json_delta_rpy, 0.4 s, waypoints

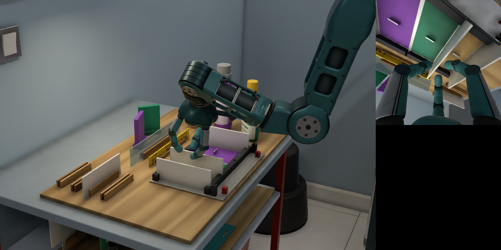R 410 -180 948, 20 -17 -96, 52 86 -5, 30, tips 0 -24 152, 20 12 152, -20 11 152. Base. Camera 489 1038 1519, -6 -92 -38, -100 6 0

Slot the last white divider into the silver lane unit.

{"arm": {"position": {"x": 46.1, "y": 10.0, "z": 31.9}, "rotation": {"roll": 4.1, "pitch": 2.9, "yaw": 18.8}, "grip": 0.26, "thumb": {"thumb_x": 0.0, "thumb_y": -3.3, "thumb_z": 0.0}, "index": {"index_x": 3.7, "index_y": 2.1, "index_z": 0.1}, "middle": {"middle_x": -3.4, "middle_y": 1.9, "middle_z": 0.1}}}
